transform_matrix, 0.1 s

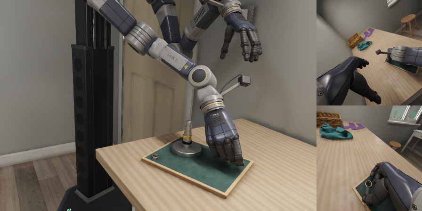R 686 -118 21, 38 26 -89, 55 -84 0, 19, tips 17 23 106, 17 71 108, 7 43 74, -10 40 66, -21 39 60. L 548 69 260, 3 -10 -99, -91 41 -7, 96, tips 15 12 123, 21 -106 124, 4 -106 125, -13 -107 122, -28 -104 102. Base. Camera 888 -683 323, -62 73 -29, 75 66 6
right matrix: 0.743 0.549 0.383 0.686 0.486 -0.836 0.257 -0.118 0.461 -0.005 -0.887 0.021; gripper: 0.019; thumb: 0.017 0.023 0.106; index: 0.017 0.071 0.108; middle: 0.007 0.043 0.074; ring: -0.010 0.040 0.066; little: -0.021 0.039 0.060
left matrix: -0.414 -0.909 0.034 0.548 -0.907 0.410 -0.098 0.069 0.076 -0.071 -0.995 0.260; gripper: 0.096; thumb: 0.015 0.012 0.123; index: 0.021 -0.106 0.124; middle: 0.004 -0.106 0.125; ring: -0.013 -0.107 0.122; little: -0.028 -0.104 0.102
base: 0.000 0.000 0.000

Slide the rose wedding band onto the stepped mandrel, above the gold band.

right matrix: 0.743 0.550 0.383 0.686 0.486 -0.835 0.257 -0.118 0.461 -0.005 -0.887 0.020; gripper: 0.020; thumb: 0.016 0.022 0.107
left matrix: -0.415 -0.909 0.036 0.548 -0.907 0.410 -0.098 0.069 0.075 -0.073 -0.995 0.260
